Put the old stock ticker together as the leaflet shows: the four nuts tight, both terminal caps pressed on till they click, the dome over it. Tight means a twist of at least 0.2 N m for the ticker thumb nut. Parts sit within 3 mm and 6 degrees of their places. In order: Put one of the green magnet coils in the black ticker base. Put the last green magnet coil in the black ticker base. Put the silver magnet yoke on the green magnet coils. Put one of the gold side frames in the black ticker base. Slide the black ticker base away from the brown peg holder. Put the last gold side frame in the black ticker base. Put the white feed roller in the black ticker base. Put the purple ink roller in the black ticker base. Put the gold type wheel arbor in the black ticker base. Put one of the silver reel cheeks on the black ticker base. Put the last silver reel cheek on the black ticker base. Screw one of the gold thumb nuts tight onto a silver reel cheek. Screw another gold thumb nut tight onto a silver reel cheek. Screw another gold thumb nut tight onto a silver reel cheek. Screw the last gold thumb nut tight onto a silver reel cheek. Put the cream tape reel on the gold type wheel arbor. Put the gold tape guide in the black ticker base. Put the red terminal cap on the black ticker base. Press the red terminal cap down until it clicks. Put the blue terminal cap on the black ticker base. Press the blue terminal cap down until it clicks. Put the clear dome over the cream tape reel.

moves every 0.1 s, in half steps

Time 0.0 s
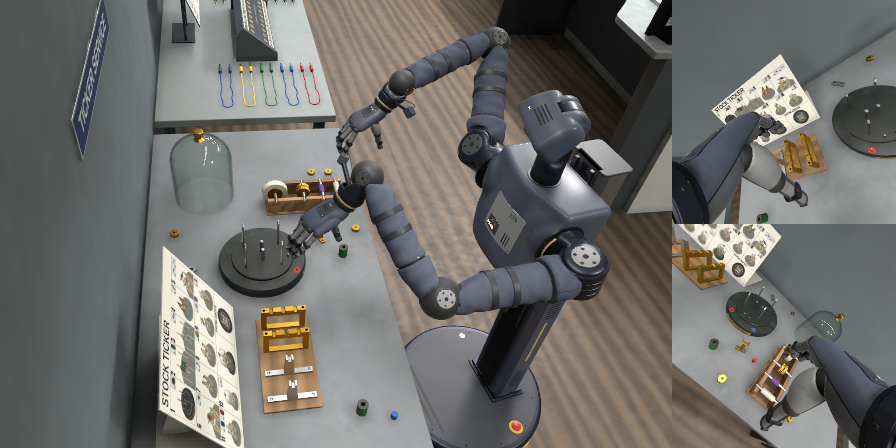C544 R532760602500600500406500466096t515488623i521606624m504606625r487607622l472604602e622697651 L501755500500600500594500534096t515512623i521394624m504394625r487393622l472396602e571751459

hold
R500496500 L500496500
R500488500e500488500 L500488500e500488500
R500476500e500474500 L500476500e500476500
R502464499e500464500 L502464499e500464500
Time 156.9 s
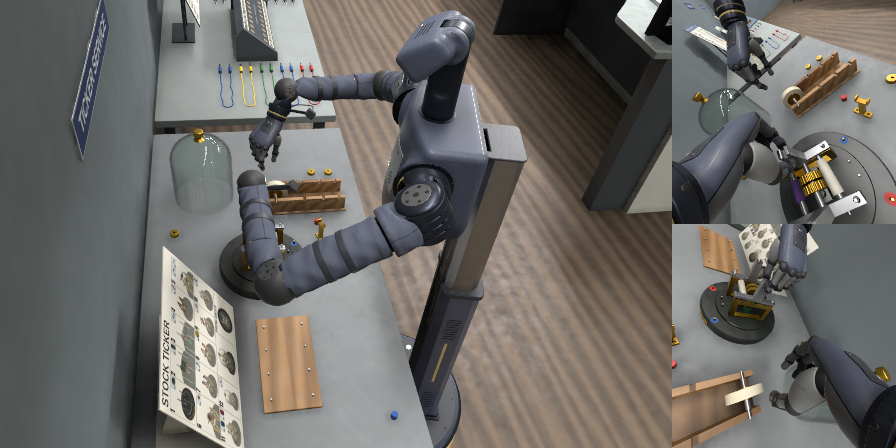C544 R464783606500600500445500417023t515520624i515573625m506543574r490540566l479539560e549738654 L464784552504600499511498401003t515467624i516444626m507455563r490458556l478458551e482735451

L500506500
hold
hold
R499488498 Lt501488496i502511496r500499500
R494478491500504500500 Lt500495499i501505499
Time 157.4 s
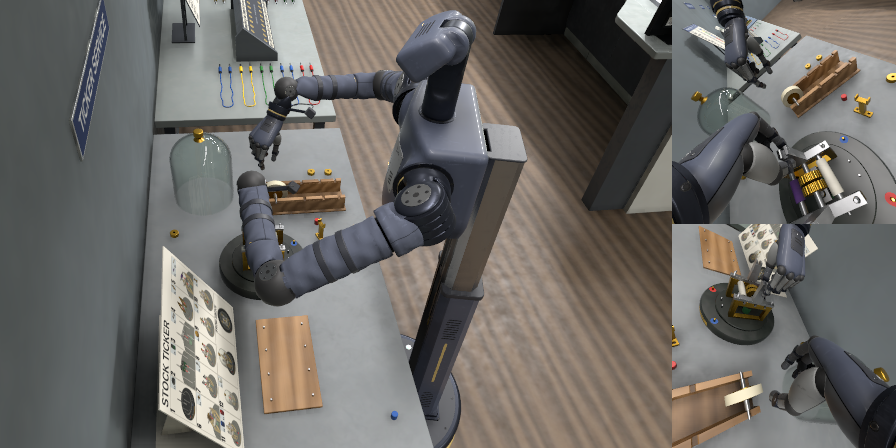C544 R464781606500600500444500417023t515520624i515573625m506543574r490540566l479539560e549738654 L464785552504600499511498401003t515467624i516443626m507455563r490457556l478458551e482735451

R478494468500514500500 L500488500t500501500i500499500r500501500
R460518443500524500500e464548465 L502470499r500501500e491480495
R449530426500530500500 L499444498t500502500i499499500
R445534421500534500500 L499428492500498500500t500503500i499497500
R443534422501536502500 L497436467500488500500t500506500i499491500m500500502r500500501l500501501
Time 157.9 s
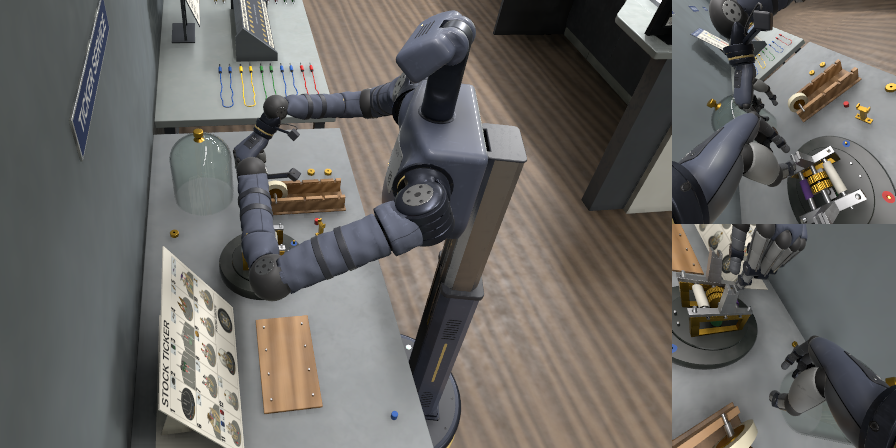C544 R452787589501600500425500434023t515520624i515573625m506543574r490540566l479539560e539749644 L464772550503600499512499401008t515471624i516440626m507455563r490458556l478458551e480730450

R440534425501536502500 L494458436500478500500t500512500i499485499m500499504r500502503
R434534432501536502500 L491488413501472502500t500508500m500501506r500501506l501502505
R428536438501536502500 L491512402501468502500m499501503r500501504l501501503
R423536449501534502500 L492522400500468500500i500498500m499502506r500500503l501501506
R419536459501534502500 L490522400498468501500m500501505r500500502
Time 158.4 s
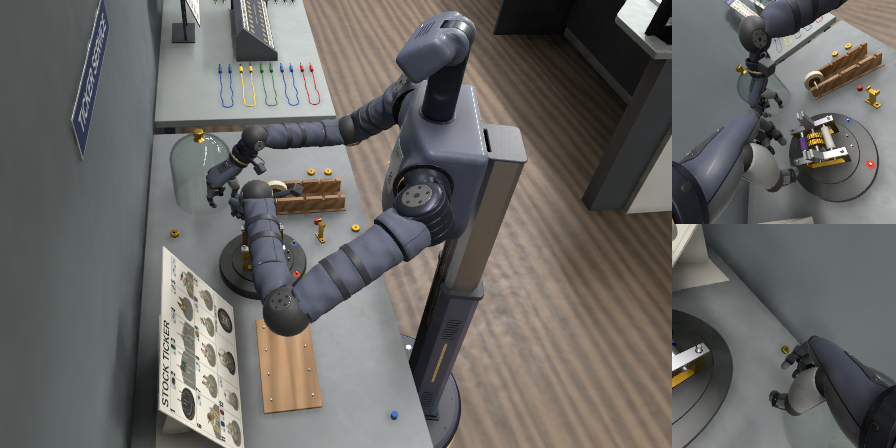C544 R432797573500600500408500462023t515520624i515573625m506543574r490540566l479539560e524760623 L461772525502600500540499408023t515480624i515426625m506457571r490460562l479460557e489728428

R413536470501536502500 L489522403498466501500m500500502r500500502l500501504e555490422
R408536479501536502500 L491522402498466501500m500500502r500500502
R403536485501536502500 L492522400500468500500m500500502r500500502
R404536487501536502500 L490522400501468502500m500500502r500500502
R409538489501532502500 L490522400499468503500r500500502
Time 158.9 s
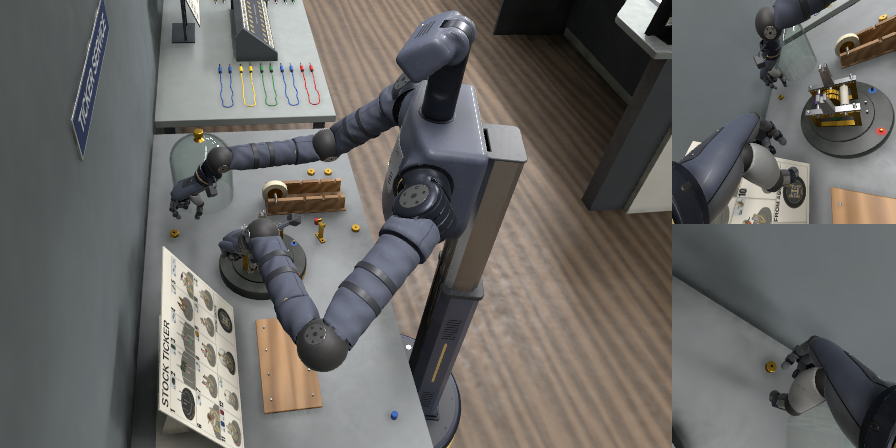C544 R406807567501600499400501494023t515520624i515573625m506543574r490540566l479539560e507759601 L458778498501600501567500425023t515480624i515426625m506457574r490460565l478461559e506726408

R420540493501528502500 L491520402498468501500
R449540497501520502500 L492518411498470501500
R480536499 L493516423500474500500
R497522503 L495512446500480500500
R501508502 L498508468498488501500
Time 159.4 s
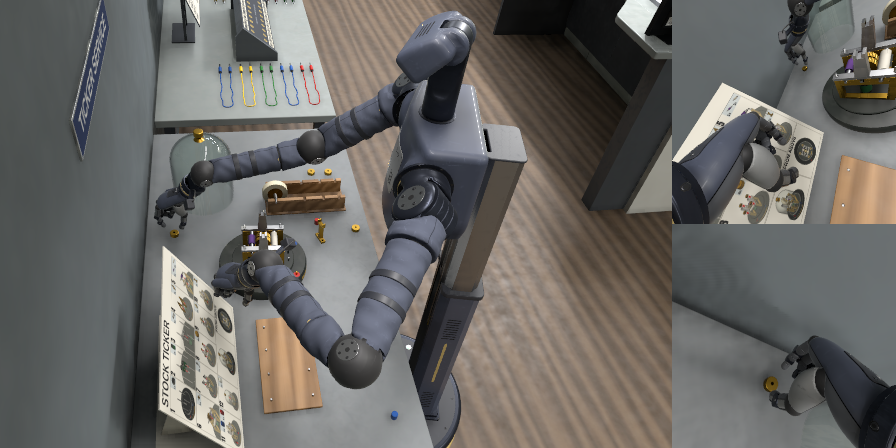C544 R397815566500600500400500505023t515520624i515573625m506543574r490540566l479539560e497751588 L456782478500600500583500444023t515480624i515426625m506457574r490460566l478461559e520721398

L499504487
L499500496
hold
hold
R503516501
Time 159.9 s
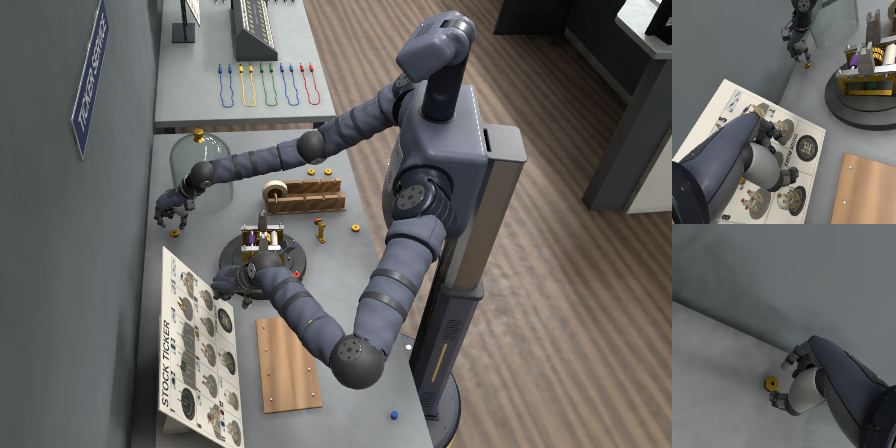C544 R397815566500600500400500506023t515520624i515573625m506543574r490540566l479539560e497751588 L456783476500600500583500444023t515480624i515426625m506457574r490460566l478461559e521720397

R503532503500502500500
R503534501 L500500500
R500526500
hold
R500502500
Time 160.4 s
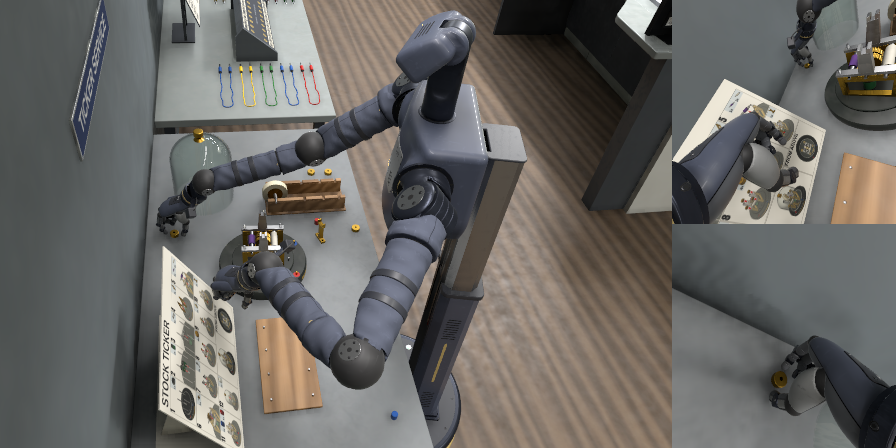C544 R398822567500600500400500506023t515520624i515573625m506543574r490540566l479539560e496751585 L456783476500600500583500444023t515480624i515426625m506457574r490460566l478461559e521720397

hold
Rt500504500i500497500
Rt500512500i500489500
hold
Rt500504499i500497499l500500499
Rt500507498i501494498m500500497r500500498l500501498
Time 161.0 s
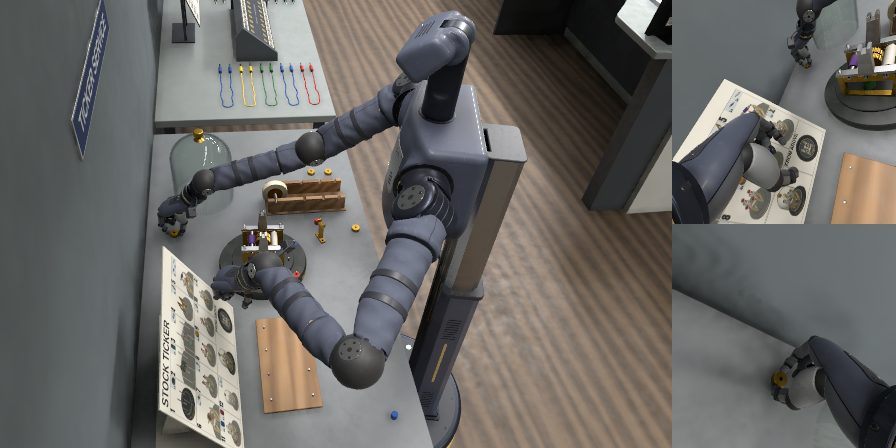C544 R398822567500600500400500506011t515528625i515566625m506543574r490540566l479539560e496751585 L456783476500600500583500444023t515480624i515426625m506457574r490460566l478461559e521720397

Rt501510497i502490497r500500497l501500497
Rm500500497r500500497l501501497
Rt501510498m500500497r500500497
Rm500500497r500500497l501501498
Ri501490498m500500497r500500497l500500498
